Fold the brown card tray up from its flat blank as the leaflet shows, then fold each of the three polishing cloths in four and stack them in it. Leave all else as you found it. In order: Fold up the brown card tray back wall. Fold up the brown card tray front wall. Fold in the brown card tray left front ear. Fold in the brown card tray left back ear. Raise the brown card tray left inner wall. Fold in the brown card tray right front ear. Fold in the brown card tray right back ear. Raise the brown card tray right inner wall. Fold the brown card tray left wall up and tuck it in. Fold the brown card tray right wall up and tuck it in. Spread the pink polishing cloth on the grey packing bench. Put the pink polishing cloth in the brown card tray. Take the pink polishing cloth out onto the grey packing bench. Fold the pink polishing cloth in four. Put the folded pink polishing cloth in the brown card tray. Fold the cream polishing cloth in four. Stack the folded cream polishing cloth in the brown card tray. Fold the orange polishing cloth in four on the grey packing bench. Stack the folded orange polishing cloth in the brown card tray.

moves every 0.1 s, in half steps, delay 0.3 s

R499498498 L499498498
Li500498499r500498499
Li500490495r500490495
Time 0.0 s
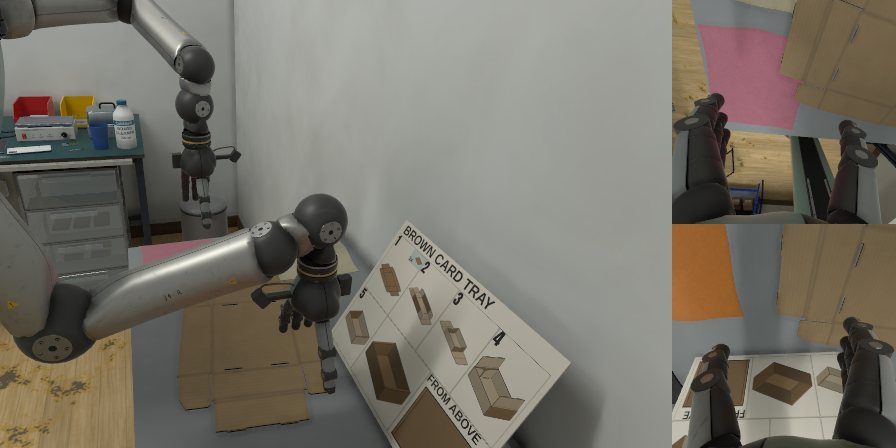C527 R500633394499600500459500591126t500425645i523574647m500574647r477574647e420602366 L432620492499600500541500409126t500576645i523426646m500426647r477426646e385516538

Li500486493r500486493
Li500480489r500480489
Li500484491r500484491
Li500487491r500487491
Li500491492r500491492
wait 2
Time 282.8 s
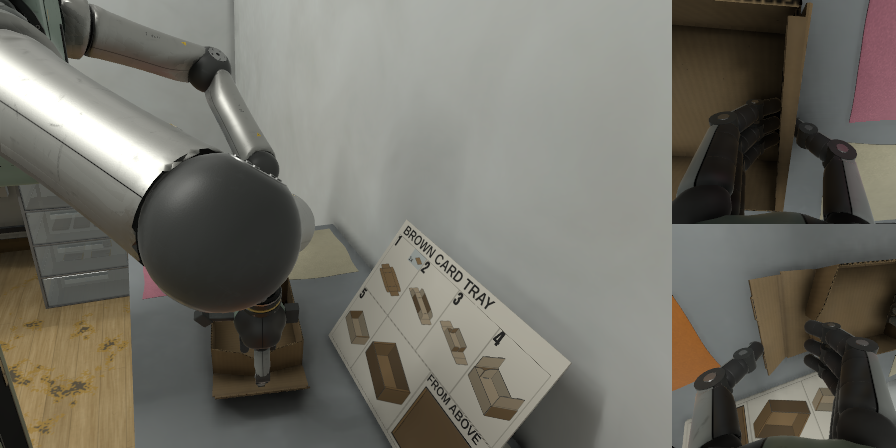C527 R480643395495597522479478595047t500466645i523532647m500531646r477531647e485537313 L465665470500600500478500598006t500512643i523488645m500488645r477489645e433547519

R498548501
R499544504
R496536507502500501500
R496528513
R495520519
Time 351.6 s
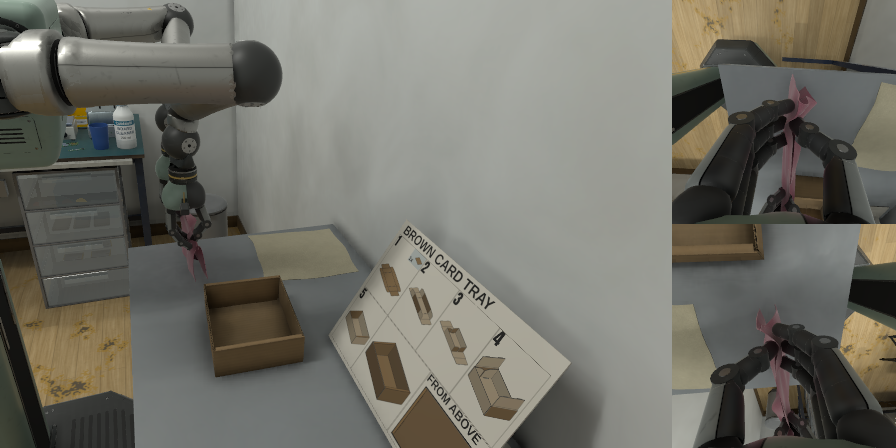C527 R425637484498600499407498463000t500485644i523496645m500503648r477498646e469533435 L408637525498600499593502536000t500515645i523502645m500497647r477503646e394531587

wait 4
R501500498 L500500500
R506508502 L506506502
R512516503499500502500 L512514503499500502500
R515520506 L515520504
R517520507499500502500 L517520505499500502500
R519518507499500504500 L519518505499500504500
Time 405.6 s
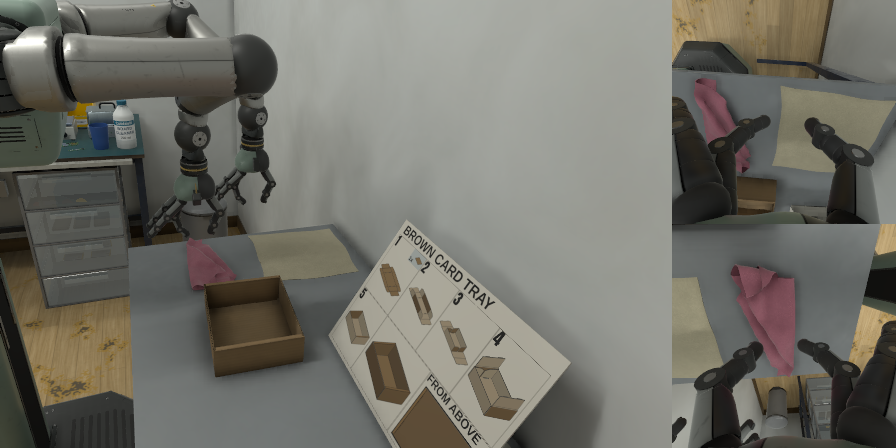C527 R429637494498600499407498463034t500471645i523602629m500523647r477602629e467532442 L448637547498600500593502537034t500529645i523397629m500477647r477397629e398527583

R519494453t500503500i500501499m500500501r500501499 L453502483t500497500m500501500
R516494457t500506499i500499501m500497499r500499500 L455502483t500494499i500499499m500506498r500503502
R509496474t500501500i500502499m500503500r500501499 L455502483t500498500i500496496m500499500r500499499
Rt500501501m500504501r500504497 L454502485t500498500i500496496r500497497
Rt500500501r500503498 L454502485r500496496
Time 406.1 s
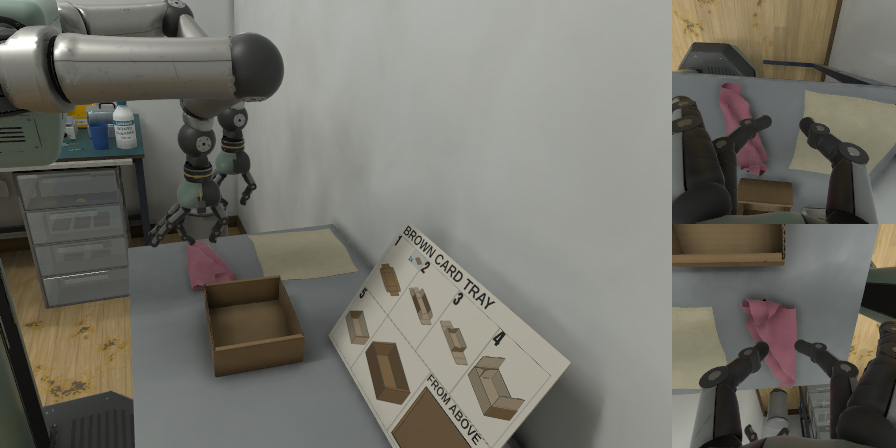C527 R434635483498600499407498462027t500474645i523602630m500519646r477600631e470530428 L437638544498600500593502537029t500526645i523402633m500480646r477399631e393528587

Rr500503497 L454502485r500496496
Rm500501500 L454502485i500494494
Rr500502498 L455502483r500498498
L455502483e492502506
L459502484i500496496e495498505
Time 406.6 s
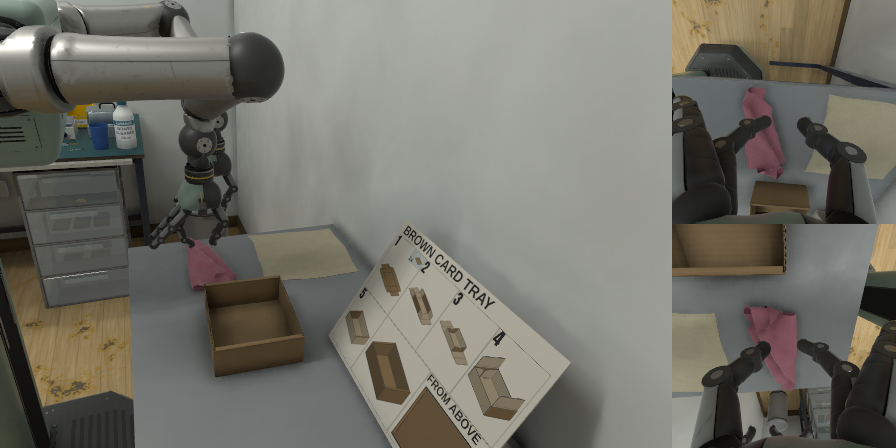C527 R434635482498600499407498462030t500475645i523603629m500523647r477600632e470530427 L424639540498600500593502537029t500525645i523402633m500478646r477400632e390529590

L475500491
hold
Lr500497498
hold
Li500496496r500496496
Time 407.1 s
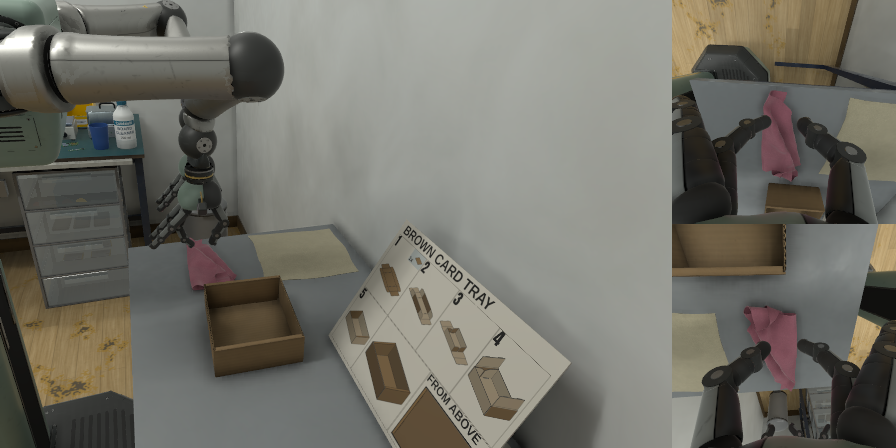C527 R434635482498600499407498463030t500475645i523603629m500523647r477601631e470530427 L418640537498600500593502537029t500525645i523402633m500478646r477401633e388529592

hold
hold
R507520504
R518542509 Li500496496
R524552511501500502500 L499500498
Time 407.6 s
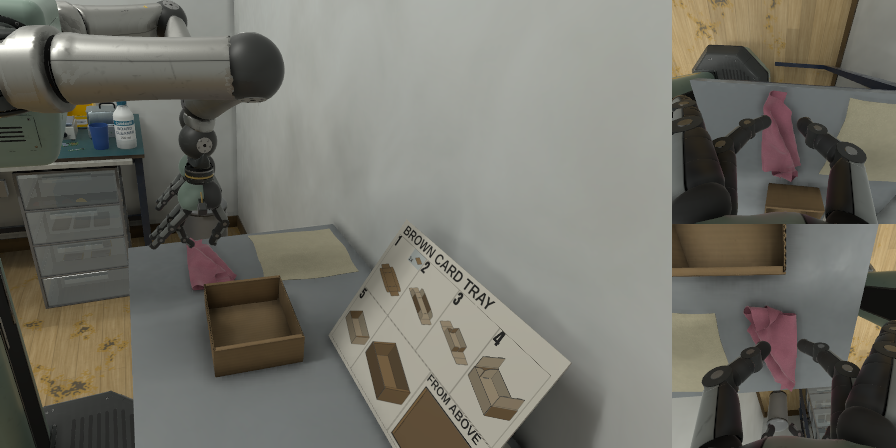C527 R434635482498600499407498463030t500475645i523603629m500523647r477601631e470530427 L418640537498600500593502537029t500525645i523402633m500478646r477398629e388529592

R524550511e498526506
R522550510e497528512 Li500494494
R520548512
R510540507
R502532501 Li500496496
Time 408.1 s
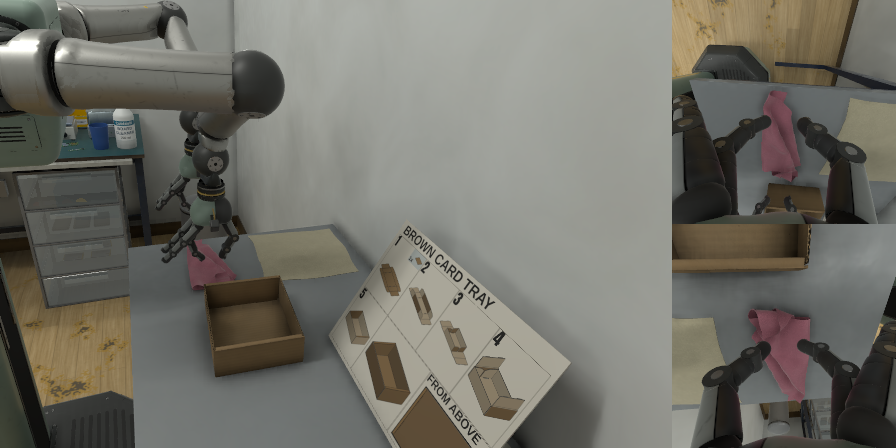C527 R441650485497600499407497463030t500475645i523603629m500523647r477601631e470537429 L418640537498600500593502537029t500525645i523402633m500478646r477397629e388529591

R499530498
R499530498
R499528498
R498526499 L498498499
R498516499 Li500496496
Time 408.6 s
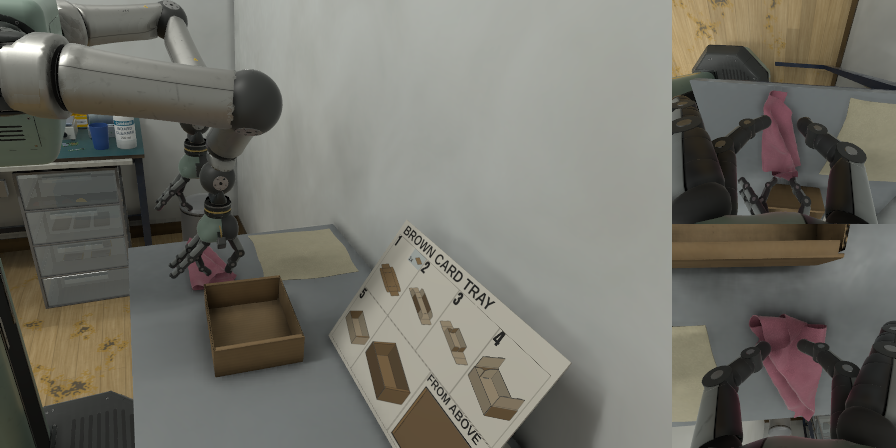C527 R442658486497600499407497463030t500475645i523603629m500523647r477601631e470544431 L418640537498600500593502537029t500525645i523401633m500478646r477397629e388529591

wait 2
Rt500502500m500498500r500502498
Rt500505500m500495500 Li500496496
Rt500505500
Rt500505500m500495500
Rt500505500m500495500
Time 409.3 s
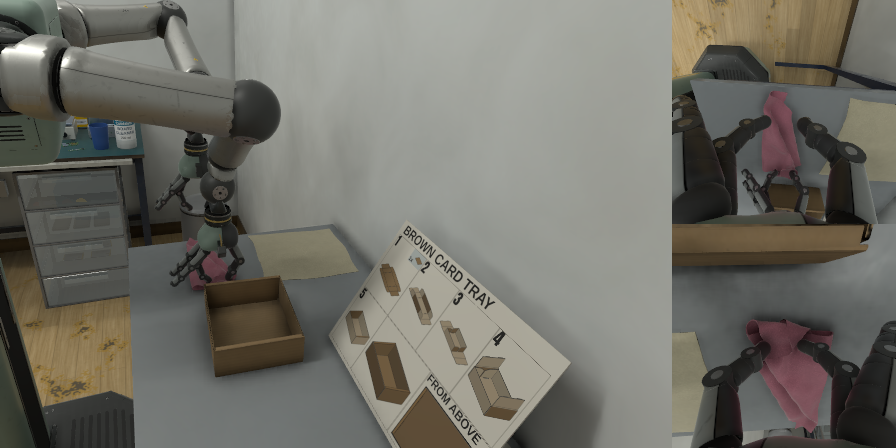C527 R442662486497600499407497463028t500476645i523603629m500522647r477601631e469547431 L418640537498600500593502537029t500525645i523402633m500478646r477397629e388529592

Rt500505500m500495500 Li500496496
Rt500505500m500495500
Rt500505500m500495500 Li500494494
Rt500505500m500495500
Rt500505500m500495500
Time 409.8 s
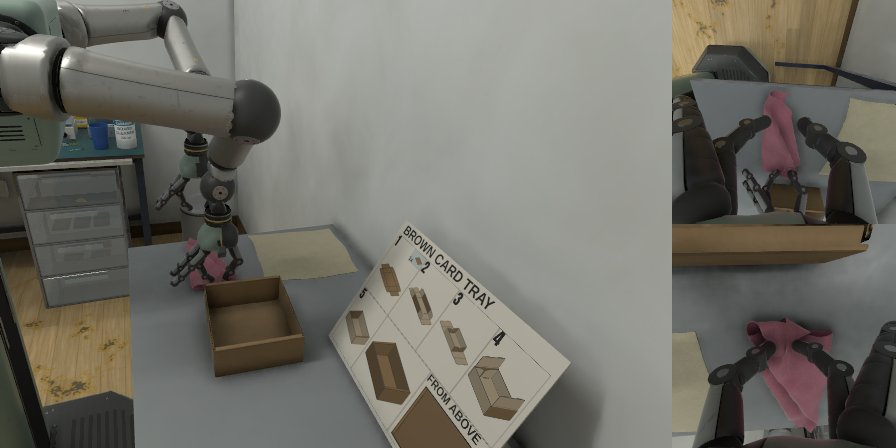C527 R442662486497600499407497463013t500484645i523603629m500515647r477600631e469547431 L418640537498600500593502537029t500525645i523402633m500478646r477397629e388529592

Rt500505500m500494500 Li500496496
Rt500506500m500494500
Rt500506499m500493499
Rt500507499m500492498
Rt500507499m500491498
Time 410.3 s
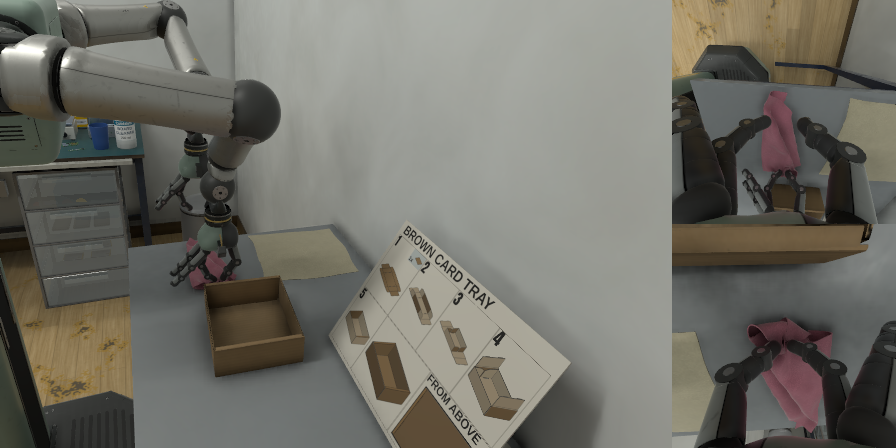C527 R442662486497600499407497463004t500489646i523603629m500510648r477600631e469547431 L418640537498600500593502537029t500525645i523401633m500478646r477397629e388529592

Rt500503499m500493497r500502498 Li500496496
Rt500507497i500498501m500487495r500501499
Rt500511495i500495505m500482492r500497503
Ri500494505m500482492r500494505
Ri500494505r500493506 Li500496496
Ri500494505r500493505
Ri500494505r500495504
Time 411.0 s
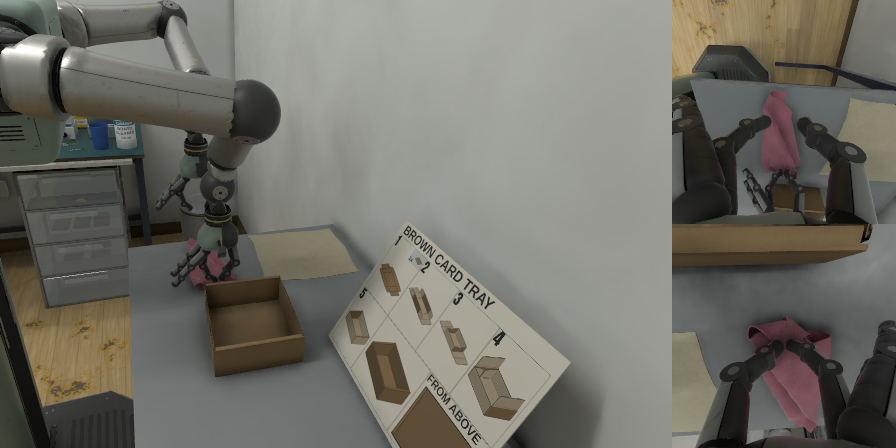C527 R442662486497600499407497463001t500491646i523598633m500509649r477596635e469547431 L418640537498600500593502537029t500525645i523402633m500478646r477397629e388529592

Ri500493505r500496503
Ri500495503r500495503 Li500494494
Ri500497502r500497502
Ri500497502r500499500 L499498498498500499500t500502500m500498500
R498490499i500496503r500498501 L499496498494500498500t500505500i500496496m500494500
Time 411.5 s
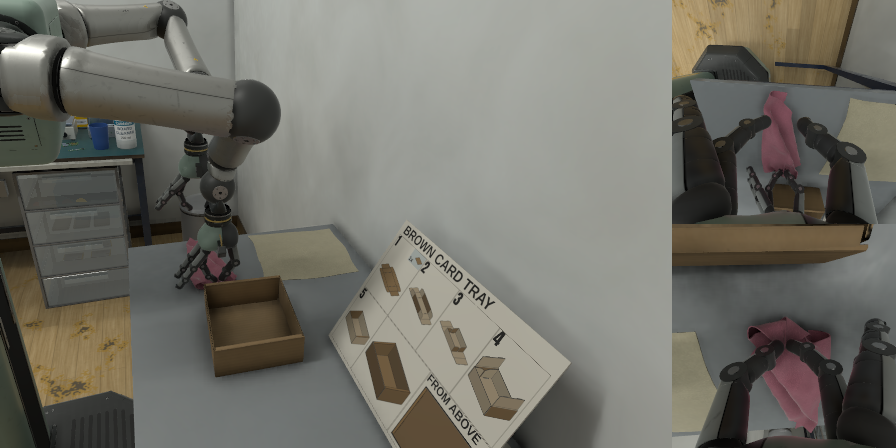C527 R442662486497600499407497463001t500491646i523589640m500509649r477589640e469547431 L418640537498600500593502537029t500525645i523402633m500478646r477397629e388529592

R498480499i500497502 L499496498491500495500m500495500
R498474501i500499500r500496502 L501494498489500495500
R498474501i500502498 L501494498489498495500
R498476499r500497502 L499494498489500495500
R498474499r500497501 L499496498490500493500i500496496
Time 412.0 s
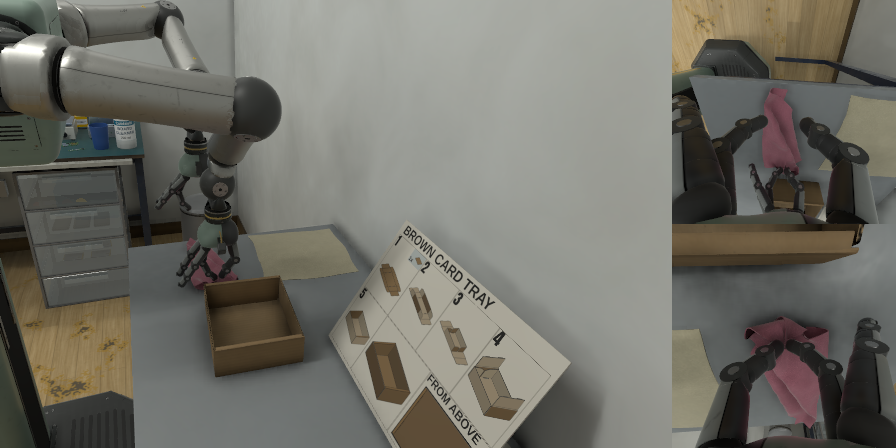C527 R442658486497600500407497463001t500491646i523584643m500509649r477584642e469545431 L418639537500600493593502537038t500529645i523401633m500473646r477397629e384530595

R497464503r500497501 L501496498490500493500
R497454503r500499500e500468506 L501494498489500495500
R495452503r500497501e501466504 L499494498487500494500
R497450503e501466498 L499494498487500494500i500496496
R497448503 L501494498489500495500
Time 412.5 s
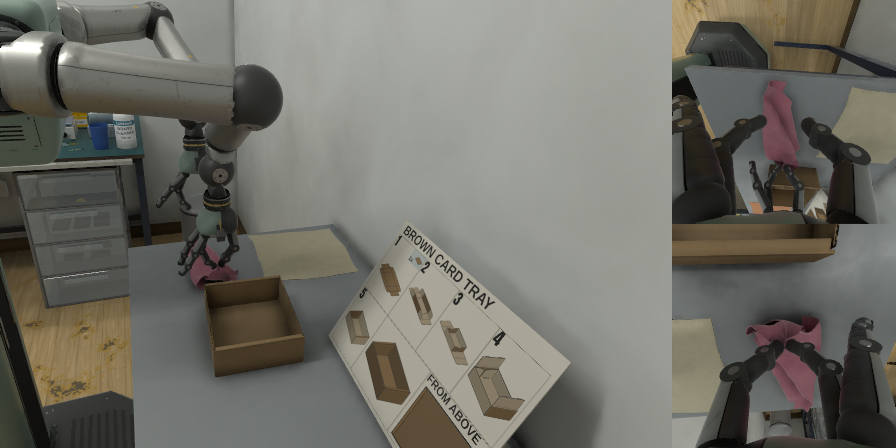C527 R441650487497600499407497463001t500491646i523583643m500509649r477581644e470539430 L418638537505599484593501537039t500529645i523402633m500472646r477397629e375532600

R497450503 L501496498490500493500
R497450503 L501496496490498493500
R497450503 L501494496489498495500i500496496
R495450503 L499494496489500495500i500494494
R497450503 L499496498489500495500
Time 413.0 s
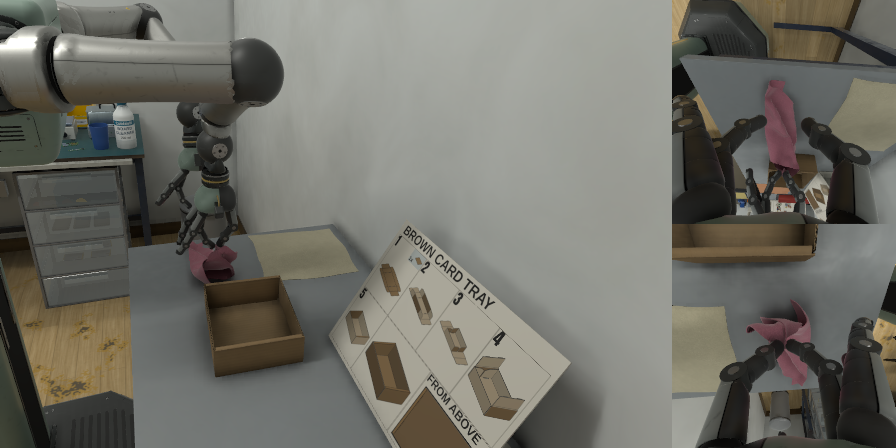C527 R441637488497600500407497463001t500491646i523583643m500509649r477578645e470530430 L419637536511596473593500538039t500529645i523402633m500472646r477397629e366534603

R497450503 L501496498489500495500
R495450503 L501494496487500494500i500496496
R495450503e494464498 L501494498489500495500
R497448503e489450503 L501496498490500493500
R497448503e484442504 L499496496490500493500
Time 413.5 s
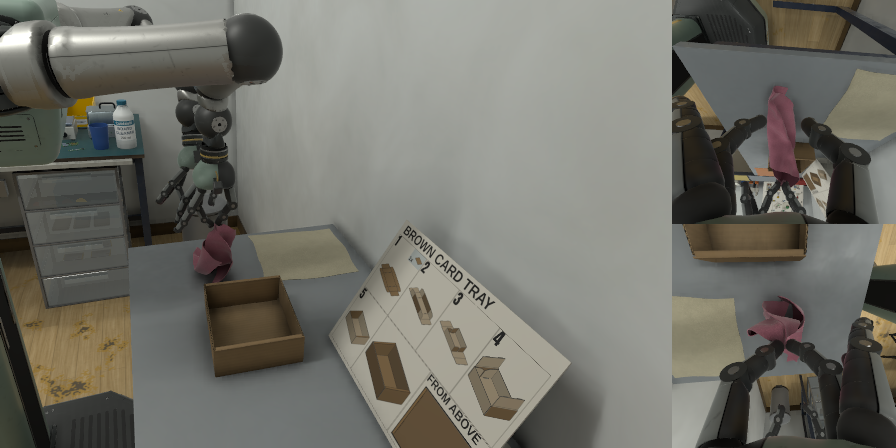C527 R440623490497600500407497463001t500491646i523583643m500509649r477578645e469522429 L419636536515592463593500538039t500529645i523401632m500472646r477397629e358536606

R497450503e485450502 L499496498489500495500
R495450503 L501494496487500494500i500496496
R497450503 L501494498489500495500
R498450501 L499496496489500495500
R498450501 L501496496489500495500
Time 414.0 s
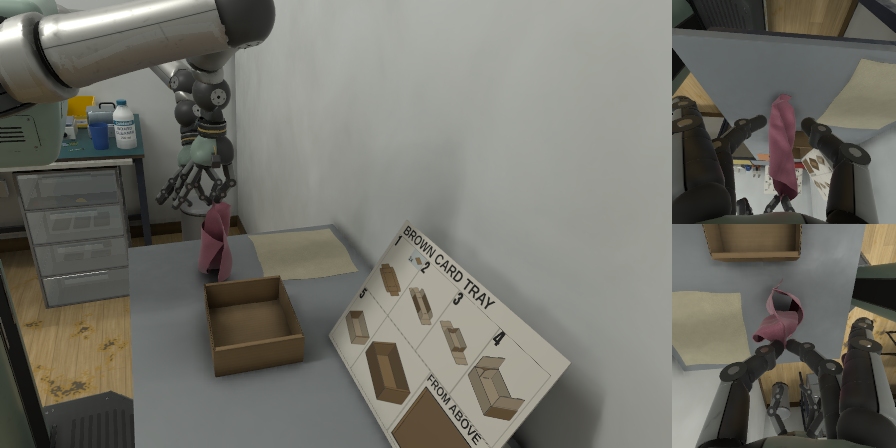C527 R439610492497600500407497463001t500491646i523583643m500509649r477578645e466509428 L420635536520586454593499538039t500529645i523402633m500472646r477397629e351538607

R495450503e481456501 L501494496490500493500i500496496
R497450503e475444499 L501494498490498493500
R495448503e478454496 L499496498487498494500
R496452501 L499496498489500495500
R498470499 Li500496496
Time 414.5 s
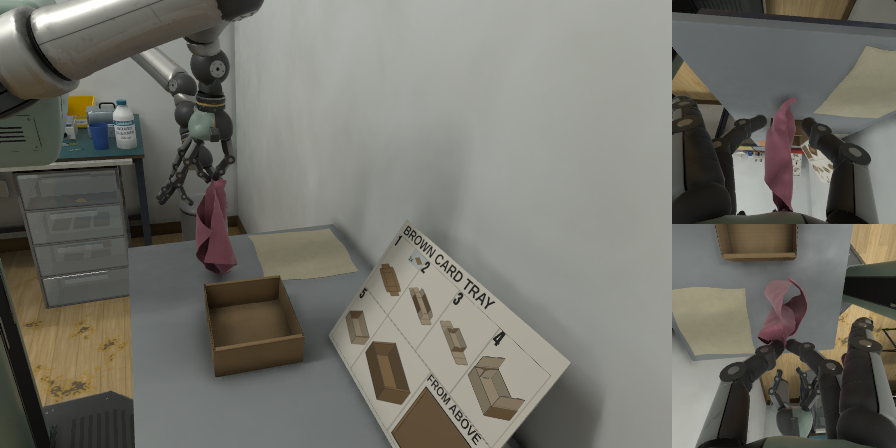C527 R439596493497600500407497463001t500491646i523583643m500509649r477578645e462498427 L420634535524580445592498538039t500529645i523402633m500472646r477397629e345540608

R501490498 L501498496498500499500
hold
hold
Li500496496
L497498497
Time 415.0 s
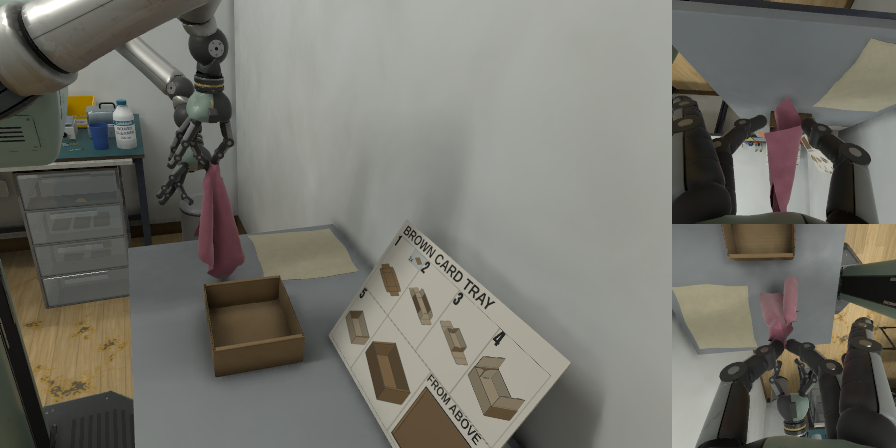C527 R439590494497600500407497463001t500491646i523583643m500509649r477578645e460494426 L420634535526577441592498539039t500529645i523402633m500472646r477397629e343541608

hold
hold
hold
Li500496496
L499500496
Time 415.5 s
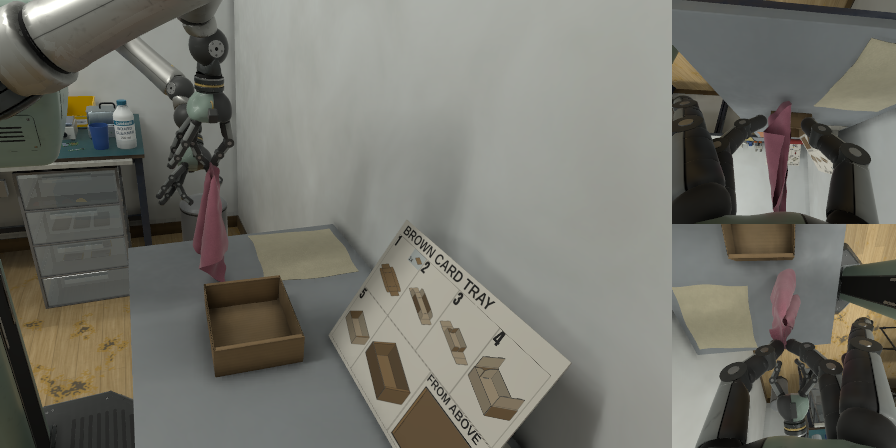C527 R439590494497600499407497463001t500491646i523583643m500509649r477578645e460494426 L420634535526577441592498539039t500529645i523403634m500472646r477397629e343541608

hold
L499498496
hold
Li500496497
hold
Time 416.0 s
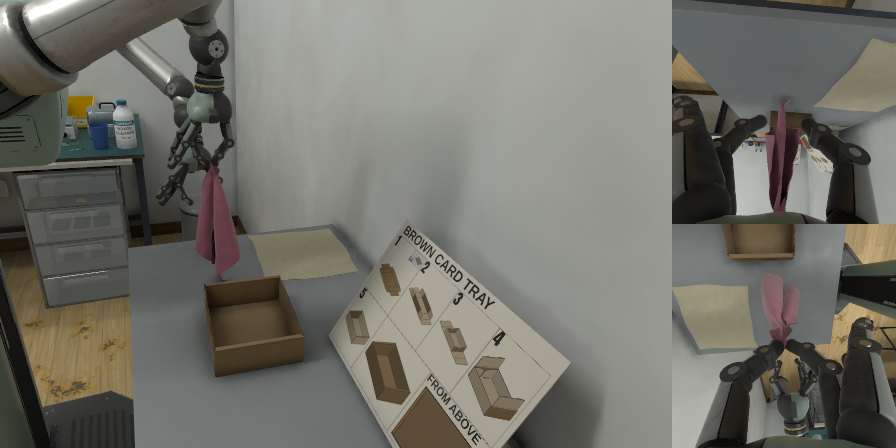C527 R439590494497600499407497463001t500491646i523583643m500509649r477578645e460494426 L420634535526577441592498539039t500529645i523403634m500472646r477397629e343541608

hold
Li500496496
hold
Li500496497
hold
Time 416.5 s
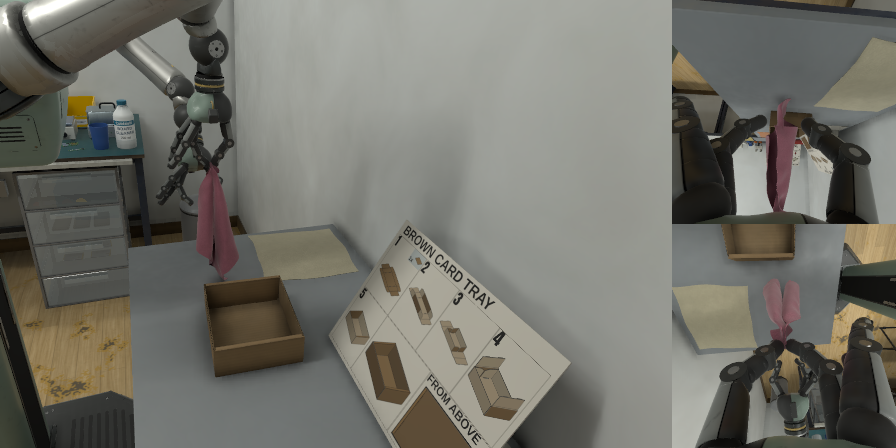C527 R439590494497600499407497463001t500491646i523583643m500509649r477578645e460494426 L420634535526577441592498539039t500529645i523400632m500472646r477397629e343541608

hold
hold
hold
hold
hold
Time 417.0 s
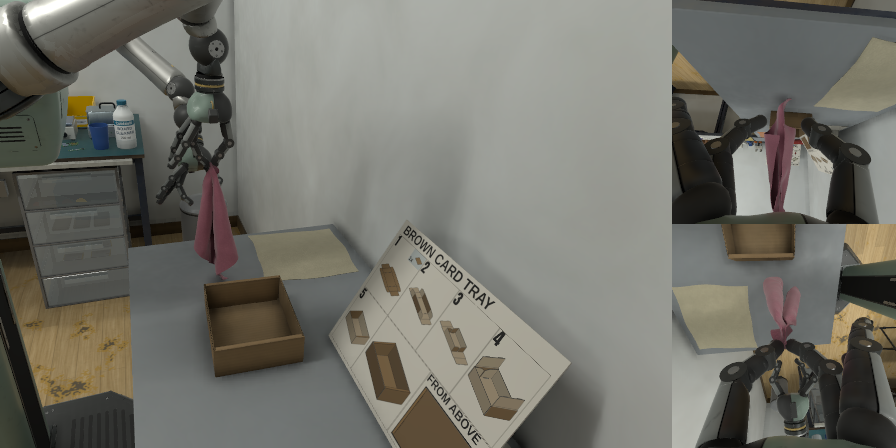C527 R439590494497600499407497463001t500491646i523583643m500509649r477578645e460494426 L420634535526577441592498539039t500529645i523397629m500472646r477397629e343541608

hold
hold
hold
hold
hold
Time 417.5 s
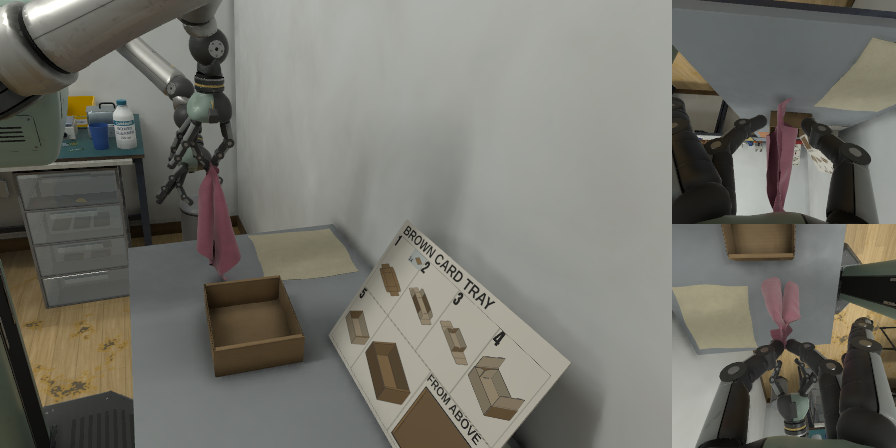C527 R439590494497600499407497463001t500491646i523583643m500509649r477578645e460494426 L420634535526577441592498539039t500529645i523397629m500472646r477397629e343541608

hold
hold
hold
hold
hold
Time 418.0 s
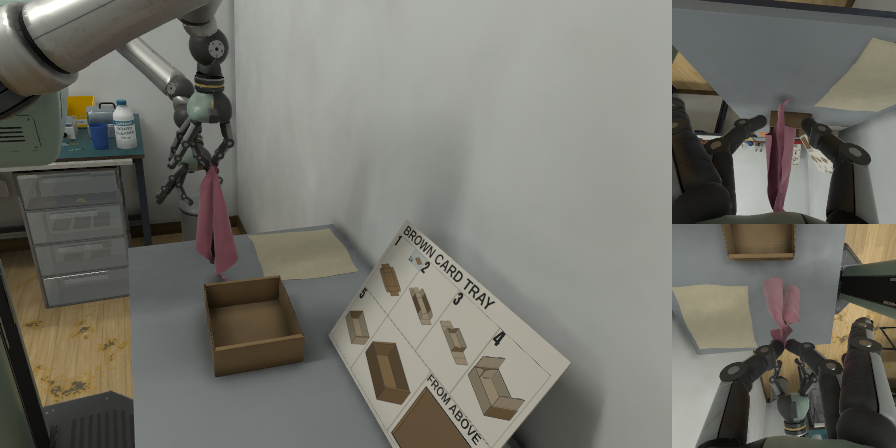C527 R439590494497600499407497463001t500491646i523583643m500509649r477578645e460494426 L420634535526577441592498539039t500529645i523397629m500472646r477397629e343541608

hold
hold
hold
hold
hold
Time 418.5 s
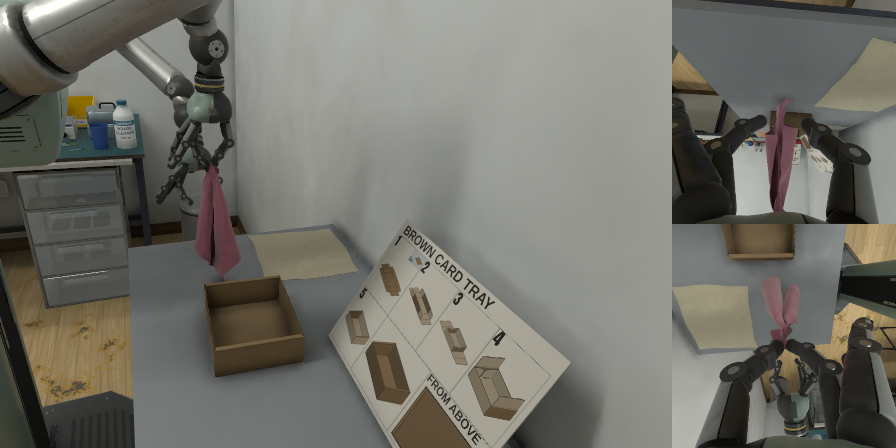C527 R439590494497600499407497463001t500491646i523583643m500509649r477578645e460494426 L420634535526577441592498539039t500529645i523397629m500472646r477397629e343541608

hold
hold
hold
hold
hold
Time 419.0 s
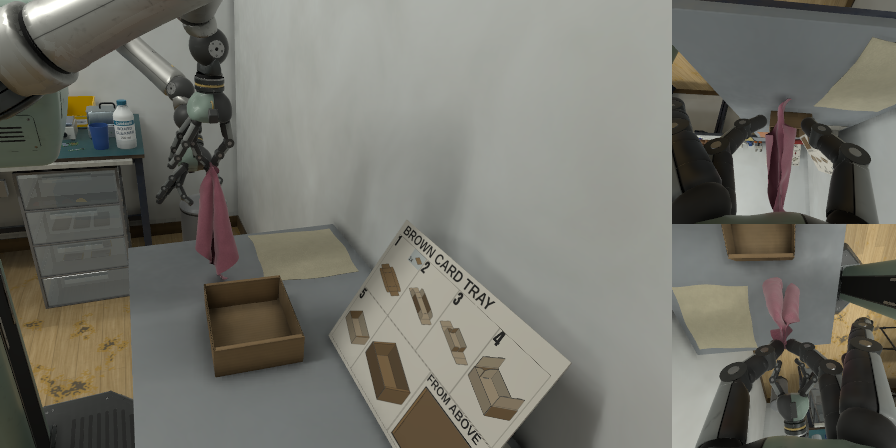C527 R439590494497600499407497463001t500491646i523583643m500509649r477578645e460494426 L420634535526577441592498539039t500529645i523397629m500472646r477397629e343541608

hold
L502500478493502496500t500499500
L504500455486502492500t500496500m500504500
L504500447482502491500t500495500e515514498
L504500449482504491500t500495500m500504500
L504500449482504491500t500495500m500504500
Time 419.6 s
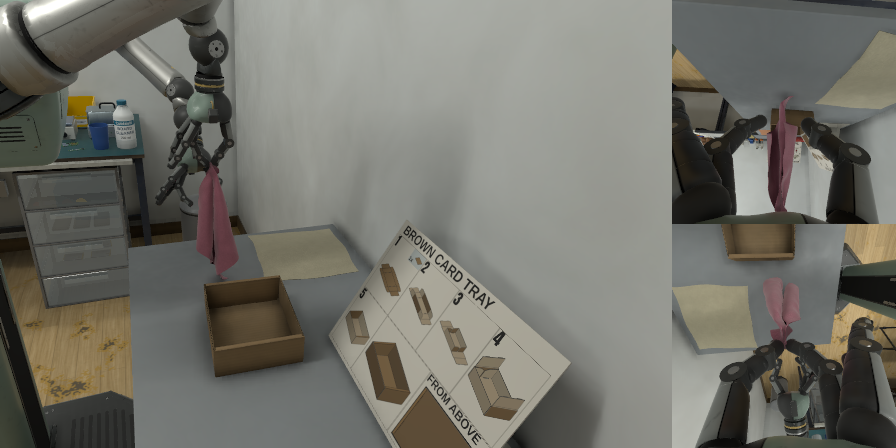C527 R439590494497600499407497463001t500491646i523583643m500509649r477578645e460494426 L421634529528571436593498538036t500528645i523397629m500474646r477397629e344543608

L504500449482502491500t500499500i500501501m500501500
L504500449482502491500t500496499i500502502m500506499r500502502
L504500449482502491500t500499500i500501500m500501500r500500501
L506500450484502491500
L506500448484504491500t500496499i500501501m500504499r500502501
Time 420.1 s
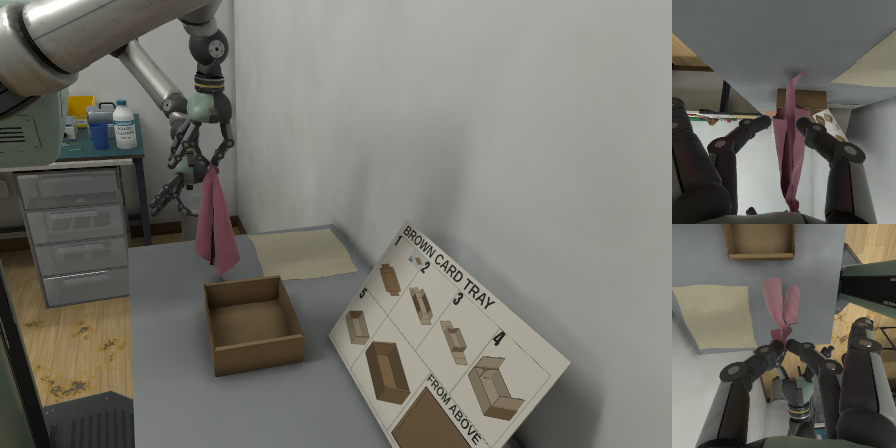C527 R439590494497600499407497463001t500491646i523583643m500509649r477578645e460495426 L422635516531559425593497536028t500523645i523397629m500478646r477398629e348548607

L504500447482504491500t500499500i500499499m500500501r500501500
L503502453484502491500t500498500i500499500m500503500
L500500471489500495500t500496499i500504503m500507498r500499499
L499498487t500501500i500499500m500499500r500493494
Lm500498501r500493494
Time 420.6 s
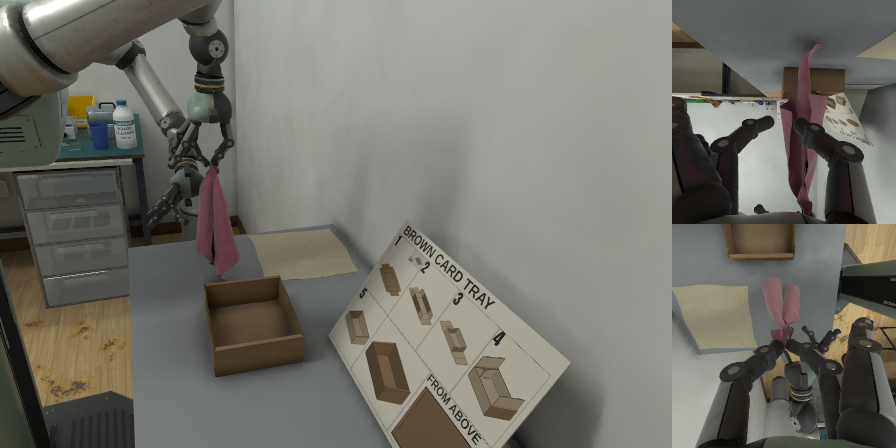C527 R439590494497600499407497463001t500491646i523583643m500509649r477578645e460495426 L423635503532544416594495534022t500521644i523398629m500480646r477402633e354557604

Lt500502501r500496496
Lr500498498
Lm500499500
hold
hold
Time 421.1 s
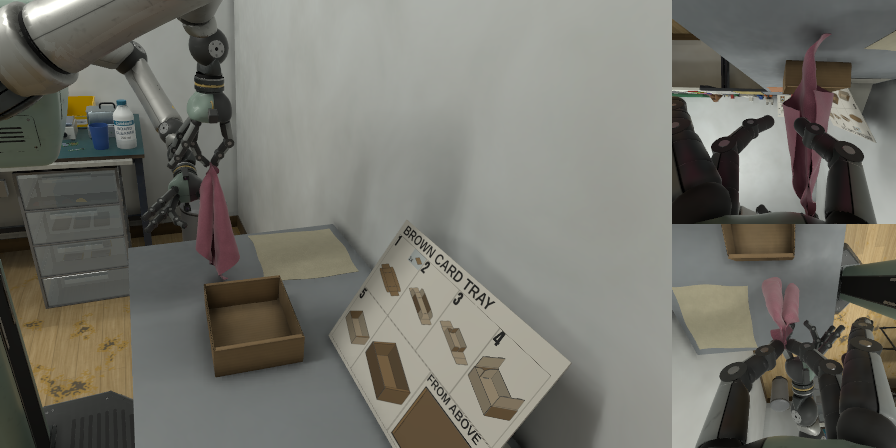C527 R439590494497600499407497463001t500491646i523583643m500509649r477578645e460495426 L424635502533542415594495534023t500521645i523398629m500480647r477398629e354558604

hold
hold
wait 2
L500506492494498498500
L499516487489498495500
L498520483487498494500
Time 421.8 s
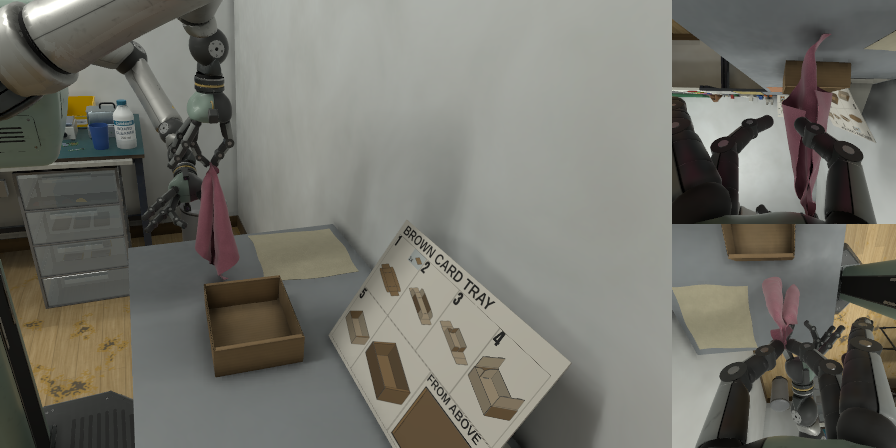C527 R439590494497600499407497463001t500491646i523583643m500509649r477578645e460495426 L424635502533542415594495534023t500521645i523398629m500480647r477397629e354558604

L500518484487496496500
L500518484487496496500
L500520485487496494500e508532486
L498520483485496494500e509534484
L498518483487496496500
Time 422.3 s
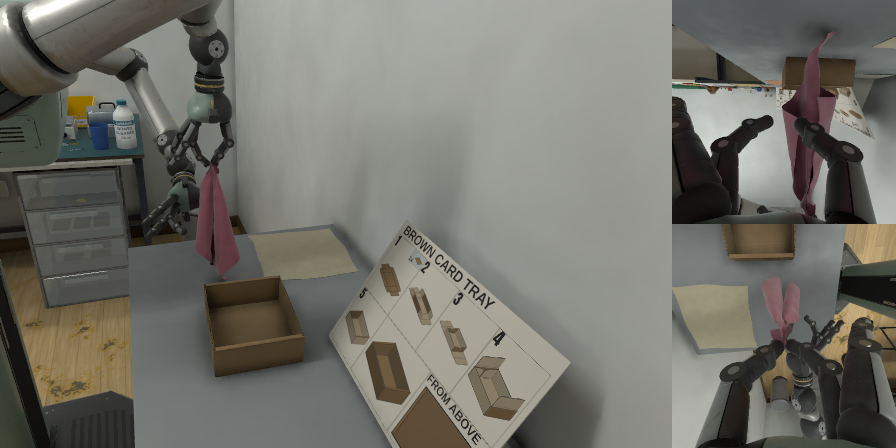C527 R439590494497600499407497463001t500491646i523583643m500509649r477578645e460495426 L424640499536530412593496537023t500521645i523398629m500480647r477397629e355566601

L503510480492496498500
L508502479
L511500476
L511502476
L511502476
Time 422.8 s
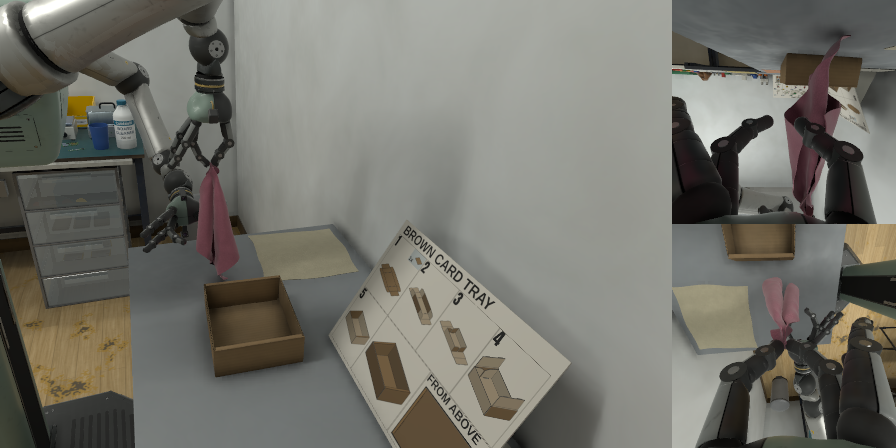C527 R439590494497600499407497463001t500491646i523583643m500509649r477578645e460494426 L425643495540521411592496540023t500521645i523398629m500480647r477397629e357573598

L510500478
L512498487
L516496494
L518494497
L515496498
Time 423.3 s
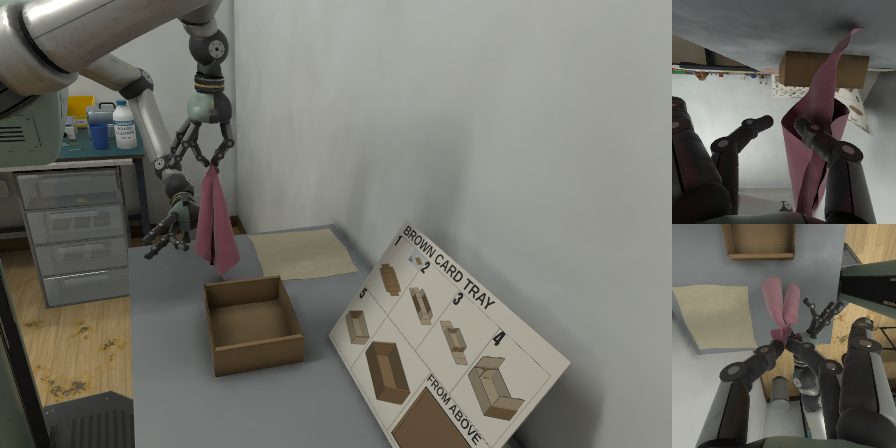C527 R439590494497600499407497463001t500491646i523583643m500509649r477578645e460494426 L428644489540521411592496540023t500521645i523398629m500480647r477397629e360575595

L509498498
hold
hold
hold
hold
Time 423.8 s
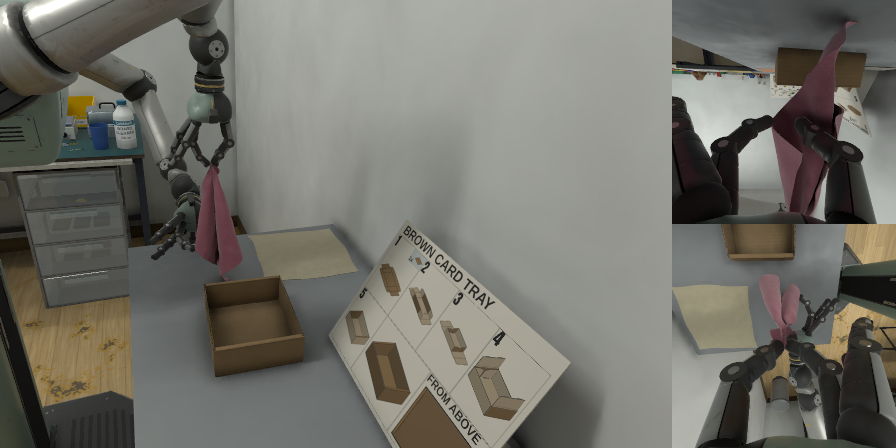C527 R439590494497600499407497463001t500491646i523583643m500509649r477578645e460494426 L432643489540521411592496540023t500521645i523398629m500480647r477397629e362576595

hold
hold
hold
L498500499
hold
hold
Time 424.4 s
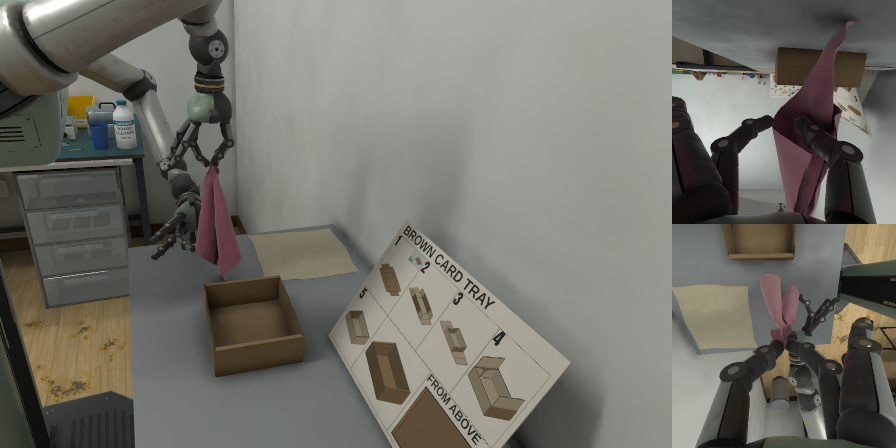C527 R439590494497600499407497463001t500491646i523583643m500509649r477578645e460494426 L432643489540521411591496540023t500521645i523398629m500480647r477397629e362576595

hold
hold
hold
L498486499
L498476501
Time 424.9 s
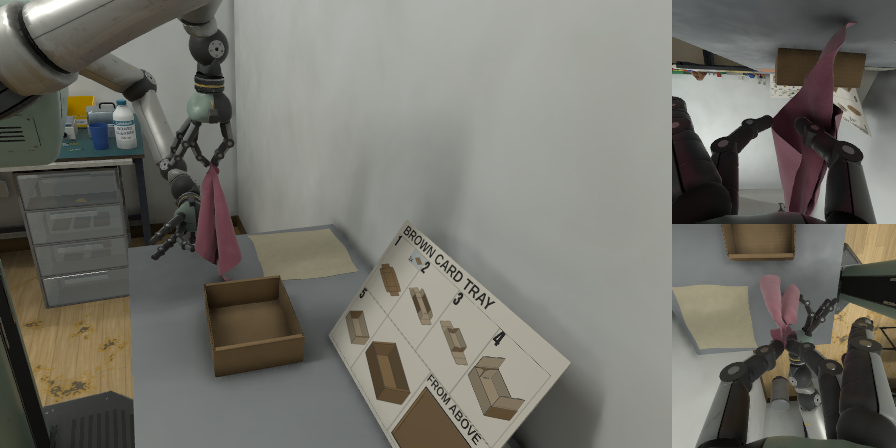C527 R439590494497600499407497463001t500491646i523583643m500509649r477578645e460494426 L431643489540521411591496540023t500521645i523398629m500480647r477397629e362576595

L497472503
L498472501498502499500
L499470502
L498474501e500482508
L491484504
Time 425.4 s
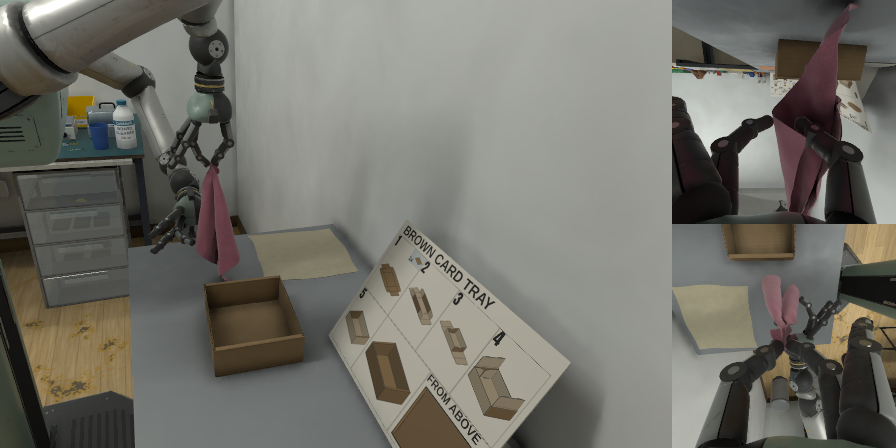C527 R439590494497600499407497463001t500491646i523583643m500509649r477578645e460494426 L431638490540521411592496540023t500521645i523398629m500480647r477397629e361573596

L484492504
L481498503
L482498503
L489498501
hold
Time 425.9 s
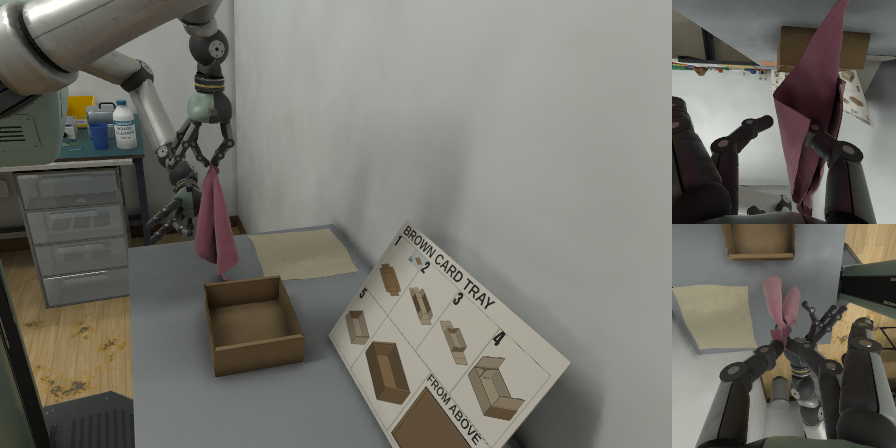C527 R439590494497600499407497463001t500491646i523583643m500509649r477578645e460494426 L429634491539521410592496540023t500521645i523398629m500480647r477397629e359570598

hold
hold
hold
hold
hold
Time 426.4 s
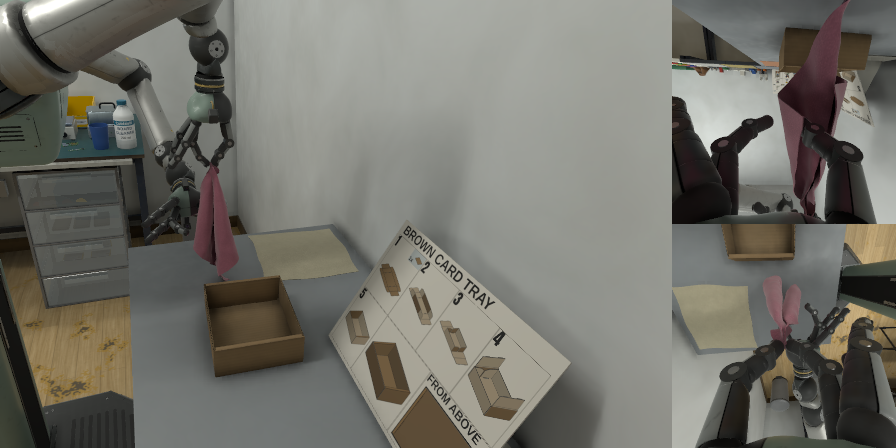C527 R439590494497600499407497463001t500491646i523583643m500509649r477578645e460494426 L428634491539520410592497540023t500521645i523398629m500480647r477397629e358569599

hold
Lt500499500m500501500
Lt500496500m500504500
Lt500495500m500505500
Lt500495500m500505500
Lt500495500m500505500
Lt500495500m500505500
Lt500495500m500505500
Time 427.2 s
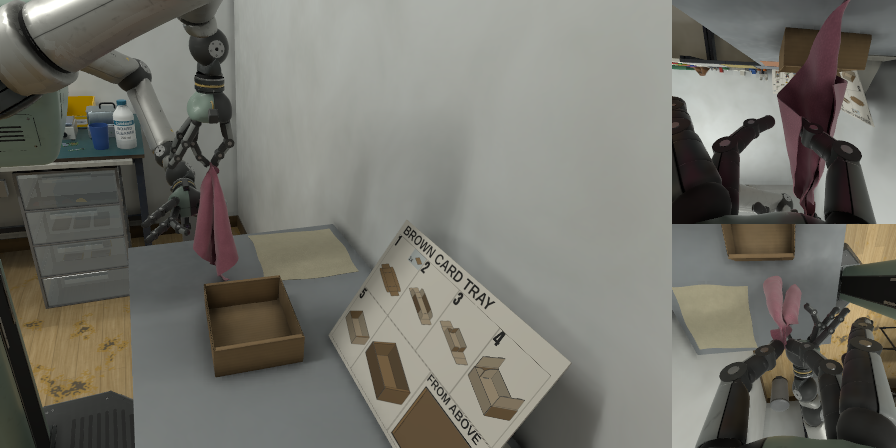C527 R439590494497600499407497463001t500491646i523583643m500509649r477578645e460494426 L428634491539520410592496540015t500517645i523398629m500484647r477397629e358569599

Lt500495500m500505500
Lt500495500m500505500
Lt500495500m500505500
Lt500495500m500505500
Lt500495500m500506500
